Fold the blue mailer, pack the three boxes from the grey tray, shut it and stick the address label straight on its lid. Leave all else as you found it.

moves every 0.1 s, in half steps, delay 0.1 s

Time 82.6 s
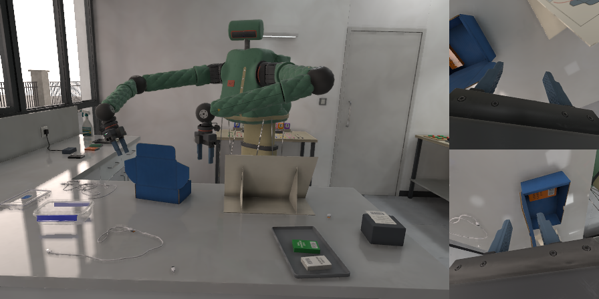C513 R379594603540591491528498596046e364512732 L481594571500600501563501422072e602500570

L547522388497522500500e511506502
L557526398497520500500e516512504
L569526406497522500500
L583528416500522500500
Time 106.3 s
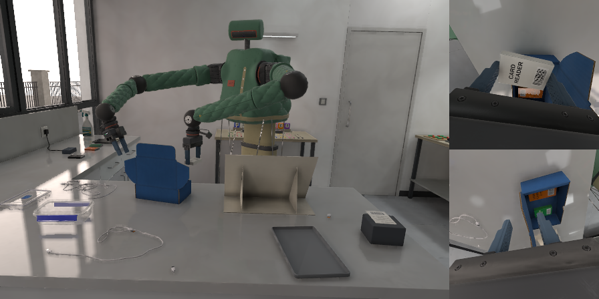C513 R379594603540591491528498596046e364512732 L460606609501600500455500411081e571506569

L396560515500484503500
L406548510499486501500
L422540507499488501500
L436536504499490501500
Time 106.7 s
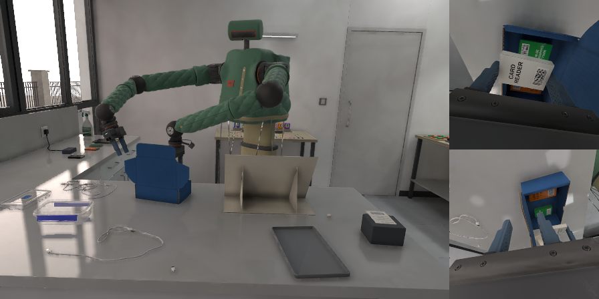C513 R378594603540591491528498596046e364511733 L441619613501600500465501406081e549516574

L450538500499492501500
L469546495e453538524
L484558493e465542522
L494562492500498500500e475542521
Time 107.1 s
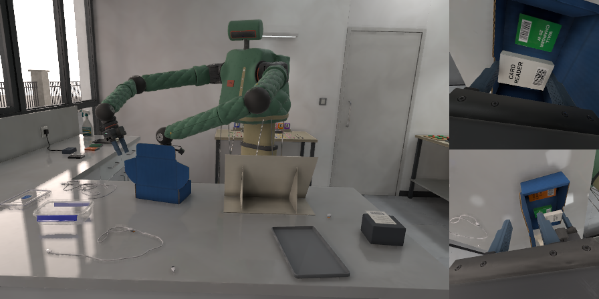C513 R378594603540591490528498596046e364511733 L427629613501600500472500404081e538523579

L498560493e478542521
L503552494
L503544497
L503536500
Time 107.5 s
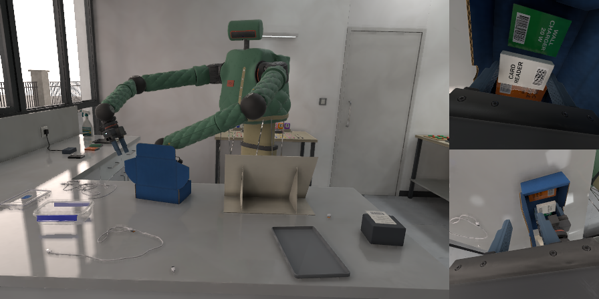C513 R378594603540591490528498596046e364511733 L426642611501600500473500404081e535529581

L501528501
L503518500
L503508500499500501510
L503500500499500501509
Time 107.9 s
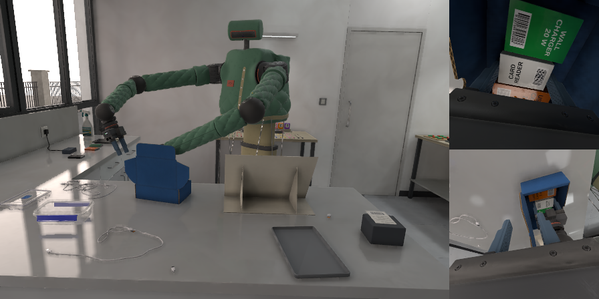C513 R378594603540591490528498596046e364511733 L425649611501600500473500404081e534534583

hold
hold
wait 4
L504498498
hold
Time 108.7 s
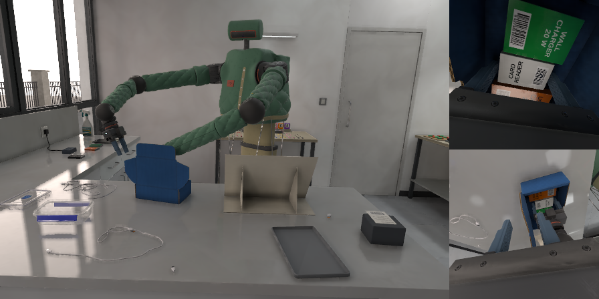C513 R378594603540591490528498596046e364511733 L426649611500600499473500404090e534534583

L504498498
hold
hold
L501480501
L503460500e494486497
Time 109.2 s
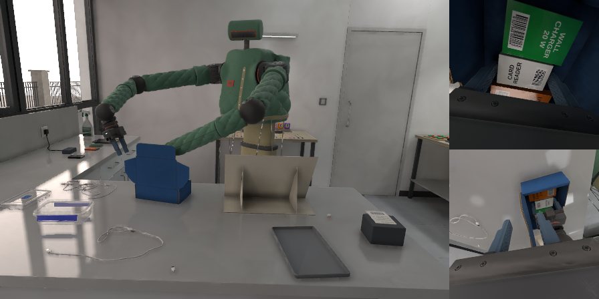C513 R378594603540591490528498596046e364511733 L426649611500600499473500404090e535534583

L503430500e498468490
L507410501e505460486
L518398498503500503500e526452478
L537404493503500506500
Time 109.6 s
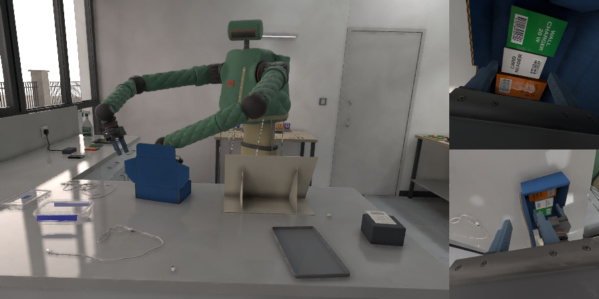C513 R378594603540591490528498596046e364511733 L426637611500600499473499404090e537527580

L556410487505500510500
L573420483506500514460
L583426479505500515460e611470472
L588426479505500515461e614468478
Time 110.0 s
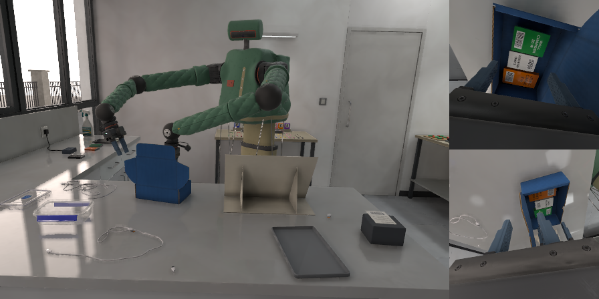C513 R378594603540591490528498596046e364511733 L436619609493600502473500404085e553517573

L586428481506500517500e616472485
L583430482508500515500e617478492
L580432479508500515500e615478497
L574436473505500515500e609478503
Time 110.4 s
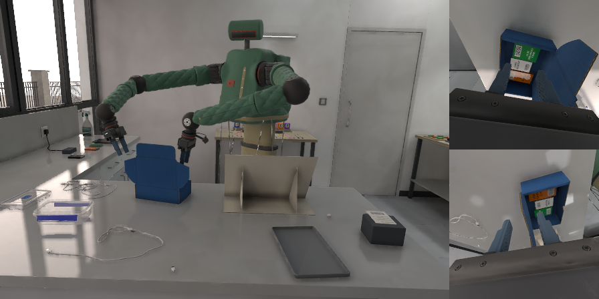C513 R379594603540591490528498596046e364512733 L454604604481598506473501404046e581510569

L556452454505500515500e592484507
L532468437506500517500
L508488418508500515500
L496500411506500514500
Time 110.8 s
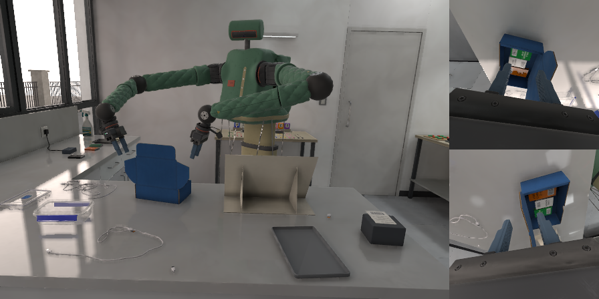C513 R379594603539591490528498596046e364512733 L466594594470595510472501404046e603505571

L489504427503500511500
L493502455502500507500
L496498480
hold
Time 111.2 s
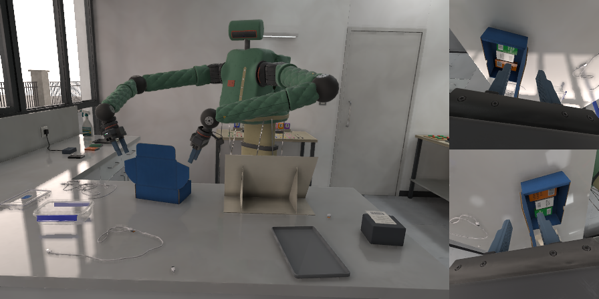C513 R379595603540591491528498596046e364512732 L465595579462592513472502404046e608507572

hold
hold
hold
hold
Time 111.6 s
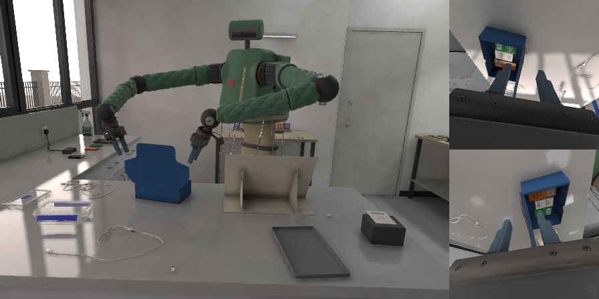C513 R379594603540591490528498596046e364512733 L465594578462591513472502404046e608507572

L497498503
L497498506
L497496506
hold
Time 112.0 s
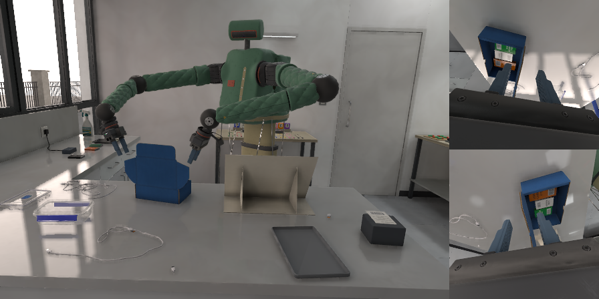C513 R379594603540591491528498596046e364512733 L464595578462591513472502404046e608507572

hold
hold
R501510501 L495510506
R504524501500500500494 L488524508500500500494e466516496
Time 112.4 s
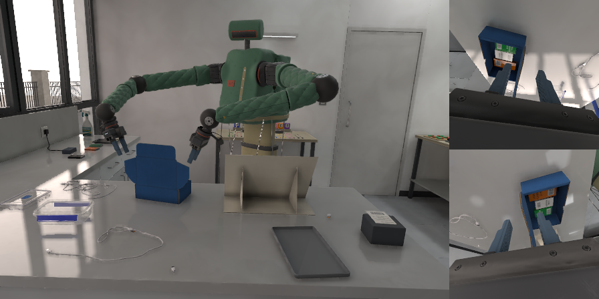C513 R379594603540591490528498596046e364512733 L464594578462591513472502404046e607507572

R507540501 L482540511e459518494
R507548501500500500475 L478546509499500501474
R511548502 L481546509
R513536501 L483534509
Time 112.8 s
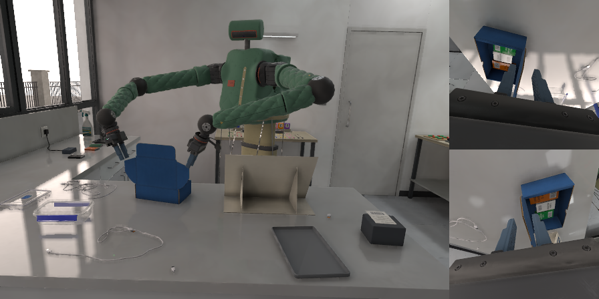C513 R380602603540591491528498596021e366516731 L461603579462591513472502404021e602510571

R510518501 L492520506
R507508501499500501480 L497508506500500500480
hold
hold
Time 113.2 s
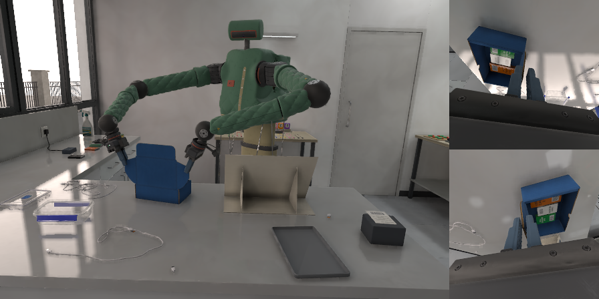C513 R382608602539591491528498596003e367519730 L459608580461591513472502404002e600513571

R502498504
R502498504500502500500 L499496504500498500500
R503498508500510500500e505502488 L499496507500490500500
R506498511500520500500 L499496513500480500500
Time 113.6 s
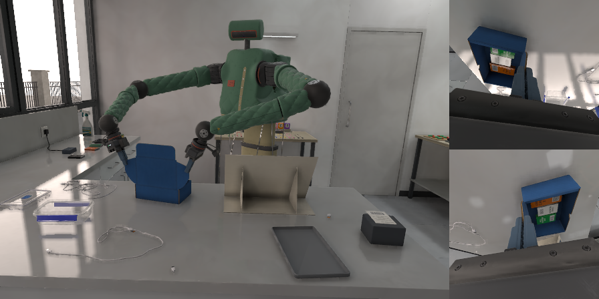C513 R382608602539591490528498596002e367519730 L459608580461591513473502404002e599513571

R509498517500534500500 L499496521499466499500
R511498521500544500500 L500496527499456499500
R514498524500550500500 L498496528501450499500e479512499
R516498521500550500500 L497496527501450499500
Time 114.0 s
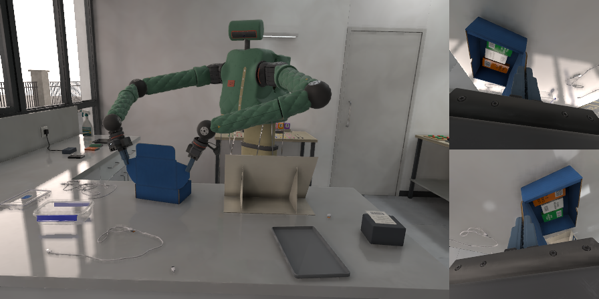C513 R383608604537592483545498589002e363517737 L459608582460591505490501400002e600514572

R518498519500552500500e492486517 L494496527501448499500
R519498518500550500500e493482510 L492498526500448500500
R522498518500552500500 L490498526500448500500
R522498515499550501500 L490498526500450500500
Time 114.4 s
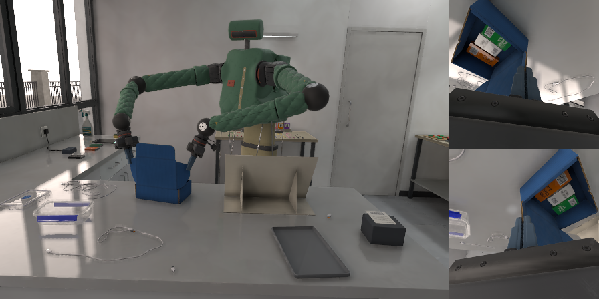C513 R386608609526592470578499563002e360512745 L458608588462592488532501405002e598518572

R522498515499550501500 L487498526499448499500
R523498513497550500500 L485500527497448500500e441530502
R525500515494552500500 L484500526496450502500
R526500513494552500500 L484500526496450502500
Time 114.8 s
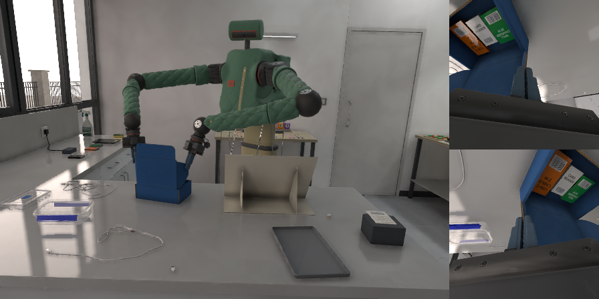C513 R391608611513591462595500531002e359508748 L456608592469591474564500423002e590524572

R526502513492548500500 L484502526494452503500
R527504512489548500500e506532497 L484504526492450506500
R527508515483546501500e506546505 L485506527486454509500
R527512517477542501500e508562515 L488510530479458511500
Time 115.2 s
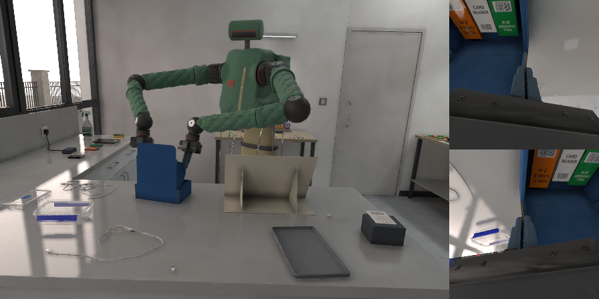C513 R396609613496589455600501495002e358511749 L453609597479589460587499451002e579531574

R523520525468534503500 L493516534471466514500
R521526530459524506500 L497524535464476515500e440548523
R515532533455514510500 L504530537457488517500e446546523
R511534532454504511500 L508532535455496516500e453544524
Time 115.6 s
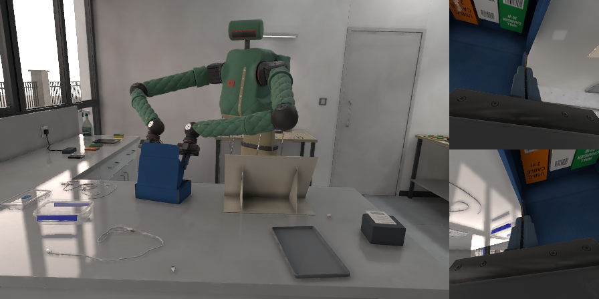C513 R400612618481577439595499470002e360526759 L451613603483577439597501474002e568541578

R509530528462498511500 L509528528459500511500e461538521
R506522520472498509500 L506518520472502507500e471526517
R505512510 L506510508485502505500e483514509
hold
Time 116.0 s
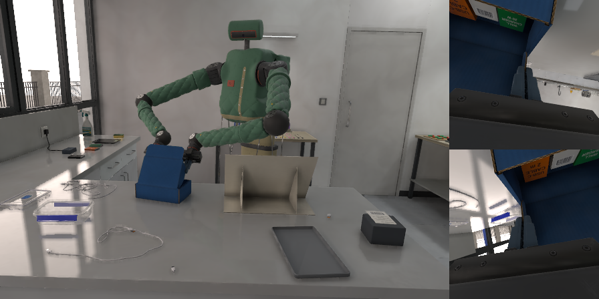C513 R402618623476556421595498469002e364544773 L452618608479557420597501476002e561548582

hold
L503496500
R501498501499500501500
hold
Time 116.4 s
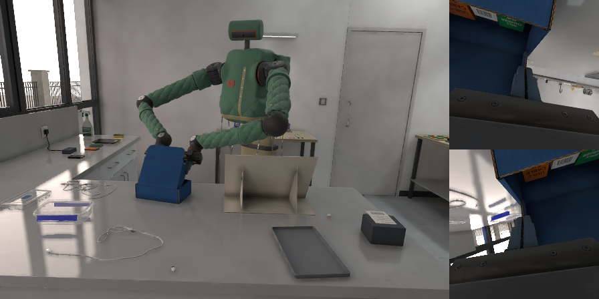C513 R402619623475555420595498469002e364545775 L452619609478555420597502475002e560548582

R503498503500500500520
hold
R508488512
R515472533501498501500
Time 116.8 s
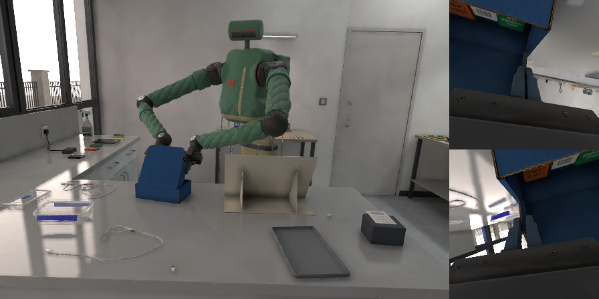C513 R402619624476554420595498470020e364546775 L452619609478555419597502475002e560548582

R520454549507490504500e481454523
R520440552514478508500e468418517
R519428545523466513500e466404512
R515426539529458516500e472410515
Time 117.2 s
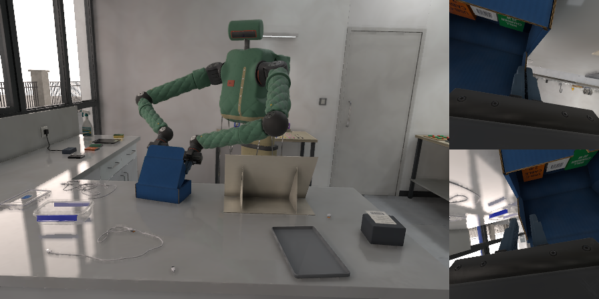C513 R405611632480558421597502477022e360536780 L452619609478555420597502475002e561548582

R517424532530454517529e479420511
R518424525533450517500e483428501
R521428506533450517500e488442475
R526434478532450516500e491444437
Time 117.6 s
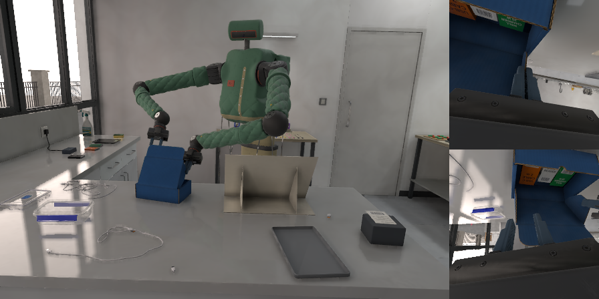C513 R408596639496572431598516510045e356520785 L452619609478555420597502475002e561548582

R528438455533450517500e494430398
R525440444533452517500
R523452437533452517500
R520472434532452519500
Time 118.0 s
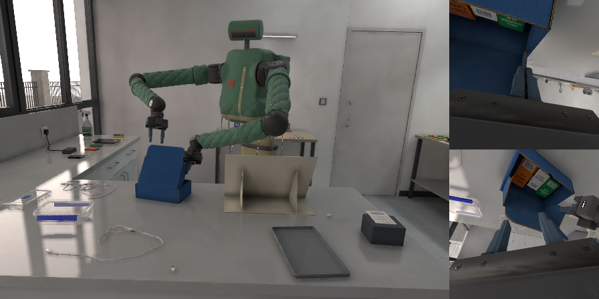C513 R412584632507586450586520547051e354505769 L452619609478555420597502475002e561548582

R519486427532452519500
R514498426530454517500
R516508430533452517500
R514524447532452519500
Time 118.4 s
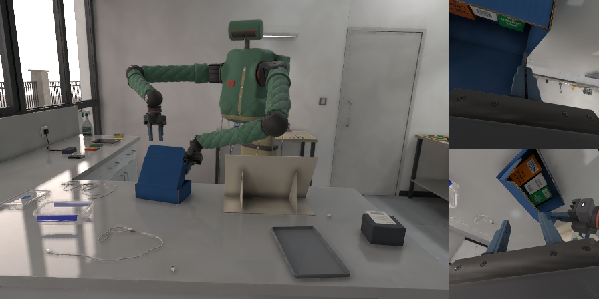C513 R416581617509596474561515577051e359495743 L452619609478555420597502475002e560548582

R512538476527456517500e546502395
R511548502523464513500e534508428
R509546522516476509500
R508538532
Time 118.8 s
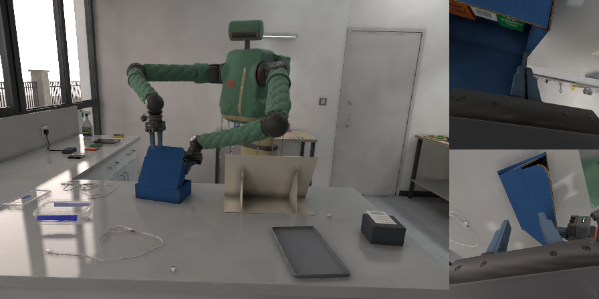C513 R418589610502600497533502595051e367493722 L453619608478555420597502475002e560549582

R508536532501496501500
R507540528 L499496504
R504544520
R503546511
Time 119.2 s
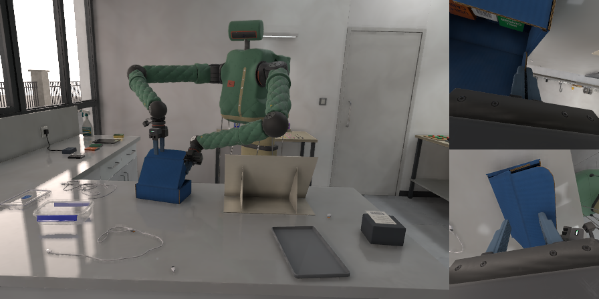C513 R420596615500600501527499596051e367497722 L453619609478554419597502475002e560549582

R502538504 L500492506
R500528503 L505488513
R500514503 L509480525500500500518
L518472539e496498502
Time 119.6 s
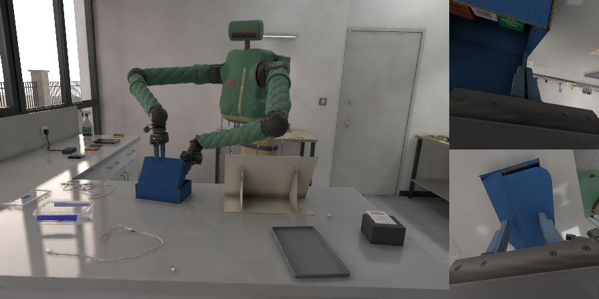C513 R420604616501600501527499596051e368501722 L453619609479555419597501475002e560549582

R501502501 L528484537504502501500e510496498
L537512519510504498500
L538536497514504497500
L522542479513504495500
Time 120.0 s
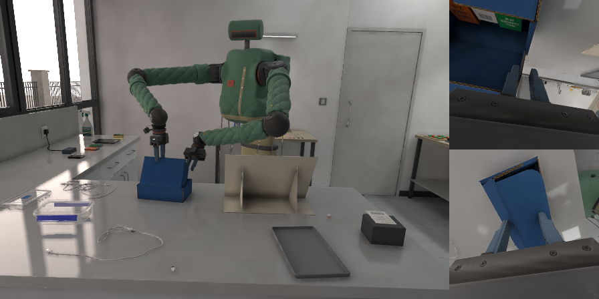C513 R420604617501600501527499596052e368501722 L458617615479558422597501474021e563549582

L509534478510504495500
L504520487
hold
hold
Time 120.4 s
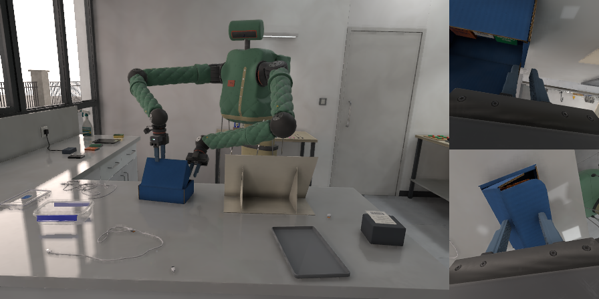C513 R420605616501600500527499596052e368502722 L461624611478564426596500472020e569549581

hold
hold
hold
hold
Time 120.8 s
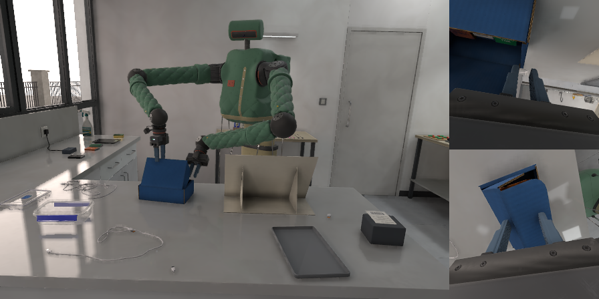C513 R420605616501600500527500596051e368502722 L461624611479564426596500472020e569549582

L509508505500494500500e492504503
L517518508500490500500
L520530511500490500500
L516532509500492500500
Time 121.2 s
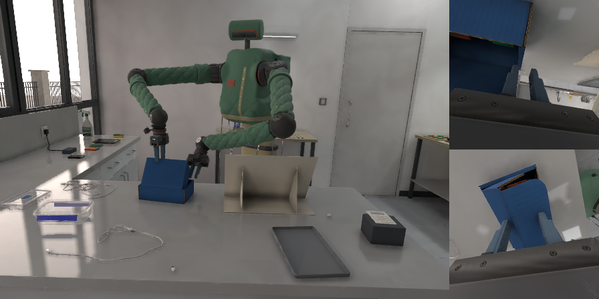C513 R420605616501600500527500596051e368502722 L463626612481564426597500476020e569550582

R506502500499498501500 L510528507500494500500
R510506495499494501500 L503520503
R517516491497490500500 L503518503e490504502
R519526485493490502500e515520475
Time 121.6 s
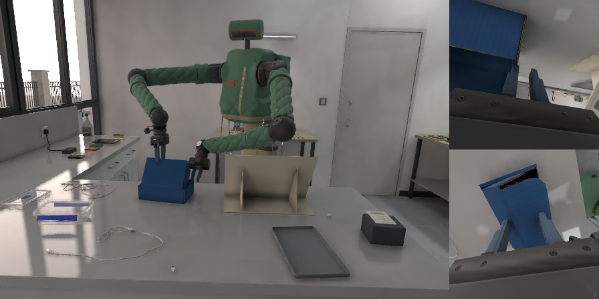C513 R421605616500600500526500597052e368502721 L464631613484564425598501480020e569554584

R515536487485494505500
R508538491475498507500
R504538504468498505500
R506534511465500505500
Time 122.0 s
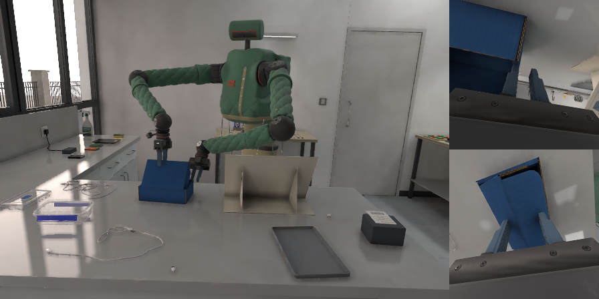C513 R423611614497599490521510597052e369505721 L464631613483563424598502480020e568554584

R505530515468500505500
R506532517468500505500
R505532515469500507500
R506534514473500505500
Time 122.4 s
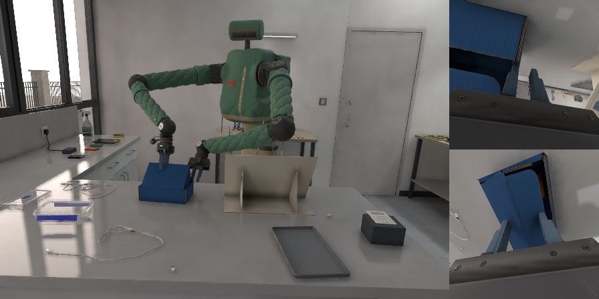C513 R424618617493594468519533593051e365512730 L464631613483563424598502480020e568554584

R506530514482500502500e498540526
R506526514494500500500e503522506
R506520514520500496500 L507514498
R506514514544500491500 L511508500
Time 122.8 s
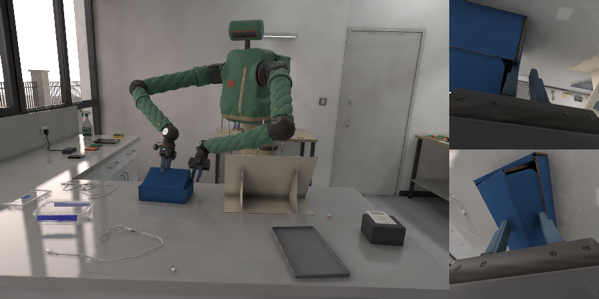C513 R424625620491590456518544588052e364519736 L464631613483563424598502480020e568554584

R506508511555500488500 L524492503
R506508511555500488500 L536474509501500496505
R506512511545502490500 L553456508500502494500
R506514511531500493500 L562446506498504493500e539464482
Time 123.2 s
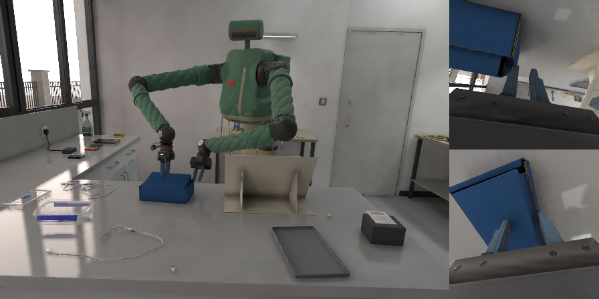C513 R425628622498599489520511597051e369512723 L468629614484564425598500480020e571553583

R505520510518500495500 L582450494495506487500e553454478
R502520507511502497479 L596456485492508482500e566452479
R500510503507510498500 L605460478491508478500e576448480
R499492499503520500500 L604466477492508479500e576448486
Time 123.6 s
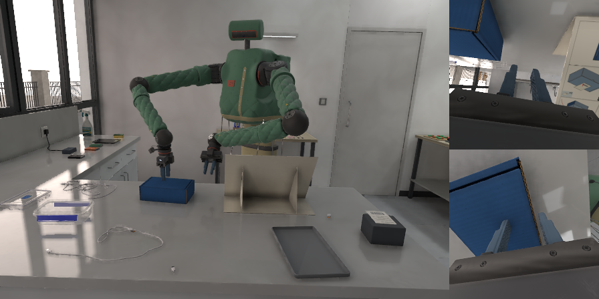C513 R426632623501600505521495598051e372515718 L484619612486563424597492476025e584545579

R497474494501538501500 L604474479491508481500e580452490
R495458490500554503500 L610482485489508479500e583458496
R491454483497560503500 L613490490491510478500e582462503
R484456477497562503500 L614496495491510478500e585464506
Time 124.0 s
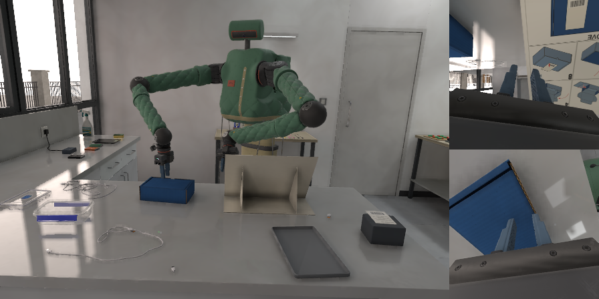C513 R425628622502600506545494589030e372513718 L507614608490560421592476470025e602535577

R481462471499560501500 L613498496491508481500e587466510
R479466467499560501500 L614498495491508481500
R478468468497560503500e511496483 L610498493491508481500e607480532
R476468467497562503500e509494481 L612498495492508479500e622486545
